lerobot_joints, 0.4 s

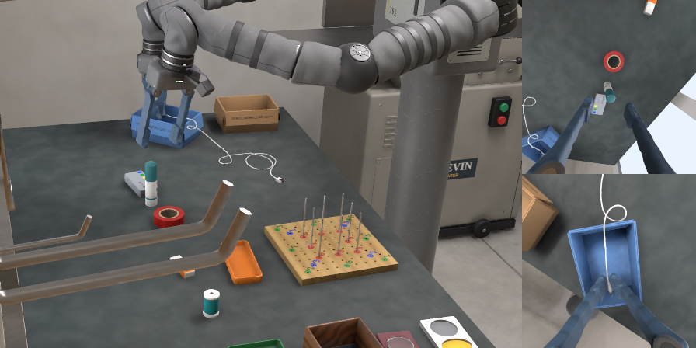R joints 73 25 -78 64 108 -107 114, 652 -190 51, -1 0 -100, 68 74 0, 6. L joints 75 18 -57 55 97 -112 -8, 731 175 157, 18 -9 -98, 94 29 15, 62. Camera 1106 1763 899, -32 -84 -45, -94 33 5
{"right_j1.pos": 73.2, "right_j2.pos": 25.1, "right_j3.pos": -77.7, "right_j4.pos": 63.8, "right_j5.pos": 108.4, "right_j6.pos": -106.5, "right_j7.pos": 113.8, "right_grip.pos": 5, "left_j1.pos": 74.5, "left_j2.pos": 18.5, "left_j3.pos": -56.7, "left_j4.pos": 55.5, "left_j5.pos": 97.3, "left_j6.pos": -112.3, "left_j7.pos": -7.6, "left_grip.pos": 50}

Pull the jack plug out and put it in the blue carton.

{"right_j1.pos": 70.6, "right_j2.pos": 24.3, "right_j3.pos": -77.8, "right_j4.pos": 62.2, "right_j5.pos": 104.6, "right_j6.pos": -102.8, "right_j7.pos": 111.8, "right_grip.pos": 0, "left_j1.pos": 72.1, "left_j2.pos": 32.3, "left_j3.pos": -54.6, "left_j4.pos": 66.5, "left_j5.pos": 102.5, "left_j6.pos": -116.3, "left_j7.pos": 0.3, "left_grip.pos": 50}
